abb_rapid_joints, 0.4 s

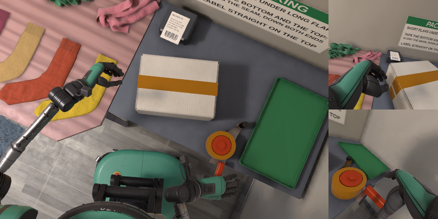R joints -48 13 -14 136 -54 -95 109, 175 -320 94, 16 -25 -96, 3 -97 26, 96, tips 15 -21 118, 21 109 123, 4 116 120, -13 116 116, -28 112 96. L joints 20 38 -38 103 47 -38 52, 492 53 163, 1 -71 -70, -100 -2 0, 12, tips 15 -33 125, 21 -60 125, 4 -60 125, -13 -61 122, -27 -63 109. Torso joints 386. Base. Camera 269 -131 1199, 12 2 -99, 8 -100 -1
T_ROB_R: MoveAbsJ [-47.7,13.4,-14.3,136.5,-54.0,-94.9,108.8], vmax, fine, tool0;
T_ROB_R: g_MoveTo 96.0;
T_ROB_R: Set_thumb [15.0,-21.3,118.2];
T_ROB_R: Set_index [21.0,109.1,122.8];
T_ROB_R: Set_middle [3.9,115.5,120.3];
T_ROB_R: Set_ring [-12.8,116.0,115.8];
T_ROB_R: Set_little [-28.4,112.3,96.3];
T_ROB_L: MoveAbsJ [19.6,38.0,-37.9,103.2,47.2,-38.4,52.2], vmax, fine, tool0;
T_ROB_L: g_MoveTo 12.0;
T_ROB_L: Set_thumb [14.7,-33.1,124.5];
T_ROB_L: Set_index [21.0,-59.8,125.0];
T_ROB_L: Set_middle [4.1,-60.3,125.0];
T_ROB_L: Set_ring [-12.6,-60.8,121.9];
T_ROB_L: Set_little [-27.4,-63.0,109.2];
Set_torso [386.4];
Set_base [0.0,0.0,0.0];

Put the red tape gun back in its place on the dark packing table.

T_ROB_R: MoveAbsJ [-30.2,5.0,-18.1,134.5,-60.3,-105.3,96.8], vmax, fine, tool0;
T_ROB_R: Set_thumb [15.0,-21.8,118.3];
T_ROB_R: Set_index [21.0,115.1,119.0];
T_ROB_R: Set_middle [4.0,115.7,120.3];
T_ROB_R: Set_ring [-12.7,116.2,115.6];
T_ROB_R: Set_little [-28.6,113.0,95.8];
T_ROB_L: MoveAbsJ [19.6,37.9,-37.9,103.2,47.1,-38.4,52.3], vmax, fine, tool0;
T_ROB_L: g_MoveTo 11.8;
T_ROB_L: Set_thumb [14.9,-32.7,124.4];
T_ROB_L: Set_index [20.9,-59.9,125.0];
T_ROB_L: Set_middle [3.3,-60.6,125.5];
T_ROB_L: Set_ring [-12.8,-61.4,121.9];
T_ROB_L: Set_little [-27.4,-63.3,109.3];
Set_base [0.1,0.1,0.0];
